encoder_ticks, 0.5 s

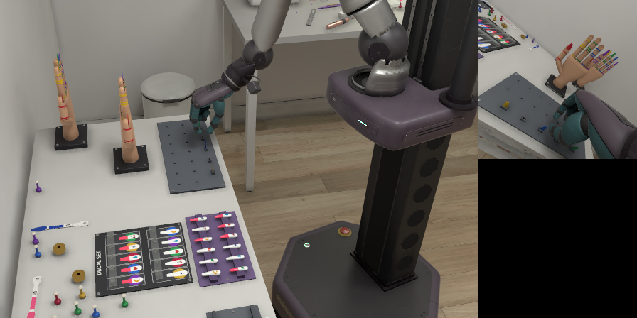R joints 49 36 17 130 -15 -26 -9, 444 -180 830, 12 -4 -99, 96 -24 12, 4, tips 15 33 124, 16 61 125, 6 43 74, -10 40 66, -21 39 59. Torso joints 654. Base. Camera 922 966 1629, -37 -72 -58, -90 44 1
2602,2453,2244,3525,1882,1751,1949,4,15,33,124,16,61,125,6,43,74,-10,40,66,-21,39,59,654,0,0,2048

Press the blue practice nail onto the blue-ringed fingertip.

2611,2482,2244,3524,1866,1728,1947,4,15,33,124,16,61,125,6,43,74,-10,40,66,-21,39,59,654,0,0,2048
